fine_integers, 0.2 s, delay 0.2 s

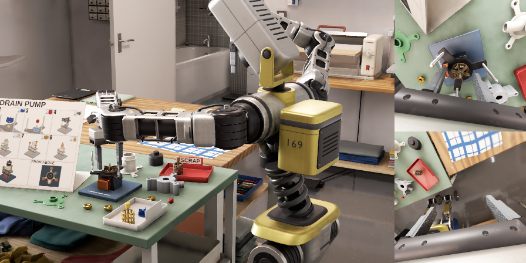R 370 -350 359, 0 0 -100, 0 -100 0, 110. L 557 139 96, 0 0 -100, -34 -94 0, 58. Base. Camera -721 1378 704, 58 -77 -27, -80 -60 0
37015,-35031,35947,-31413,18,9,11000,55666,13856,9626,30933,-5447,-73,5761,0,0,0

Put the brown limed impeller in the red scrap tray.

37005,-35035,35950,-31412,19,7,11000,55664,13856,8426,30918,-5519,-45,5761,-2,-3,-1
